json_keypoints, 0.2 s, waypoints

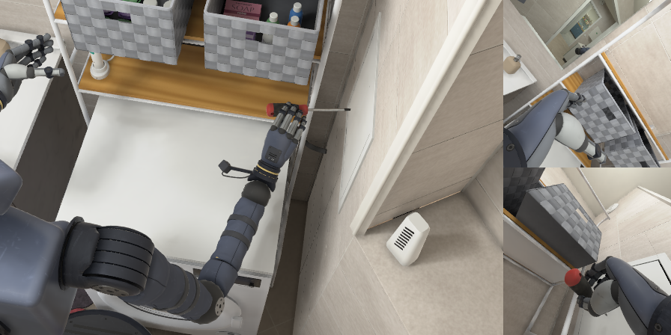R 613 -507 266, 96 -26 2, -4 -8 100, 26, tips 15 27 124, 21 68 126, 4 67 125, -12 63 122, -28 65 109. L 489 -9 510, 55 -83 -4, -81 -55 20, 96, tips 15 12 123, 21 -106 124, 4 -106 125, -13 -107 122, -28 -104 102. Camera -220 -476 1442, 49 3 -87, 15 -99 6
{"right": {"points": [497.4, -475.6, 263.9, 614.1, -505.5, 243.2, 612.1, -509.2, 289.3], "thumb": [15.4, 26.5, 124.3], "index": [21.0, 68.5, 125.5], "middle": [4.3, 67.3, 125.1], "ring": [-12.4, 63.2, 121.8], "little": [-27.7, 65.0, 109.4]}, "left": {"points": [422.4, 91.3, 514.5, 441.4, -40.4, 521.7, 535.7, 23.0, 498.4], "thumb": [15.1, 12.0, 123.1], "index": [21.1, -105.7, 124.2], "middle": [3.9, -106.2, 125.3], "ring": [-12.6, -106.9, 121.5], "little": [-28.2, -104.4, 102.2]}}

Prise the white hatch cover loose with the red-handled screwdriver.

{"right": {"points": [524.4, -480.2, 264.1, 640.8, -510.5, 250.3, 639.5, -513.0, 282.2], "thumb": [16.6, 48.5, 117.2], "index": [20.2, 55.7, 121.9], "middle": [4.6, 59.3, 122.5], "ring": [-12.4, 63.7, 121.8], "little": [-27.7, 65.3, 109.4]}, "left": {"points": [422.1, 94.2, 513.7, 441.3, -37.5, 522.1, 535.4, 25.8, 498.0]}}
